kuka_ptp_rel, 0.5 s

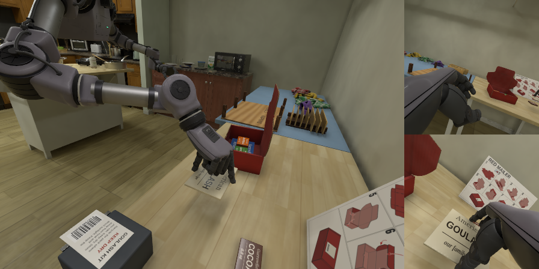R joints -10 52 94 21 -57 54, 440 -615 946, 2 -2 -100, 77 -64 2, 65, tips 14 -10 124, 25 95 127, 5 45 63, -12 43 56, -28 40 51. L joints -27 69 120 145 -21 -33, 380 250 1046, 6 -86 -50, -96 9 -26, 33, tips 15 -23 124, 23 -71 125, 5 -71 125, -13 -71 122, -33 -72 109. Torso joints 554. Base. Camera 308 -973 1241, 22 87 -44, 97 -21 7

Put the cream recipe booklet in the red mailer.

R: PTP_REL {A1 13.62, A2 -17.39, A3 -0.62, A4 -11.47, A5 -10.74, A6 -11.50}
R: GRIP(49.4)
R: SET_thumb({thumb_x 1.5, thumb_y 0.2, thumb_z -0.1})
L: PTP_REL {A1 -0.02, A2 -0.05, A3 0.03, A4 -0.09, A5 0.01, A6 0.06}
L: GRIP(33.4)
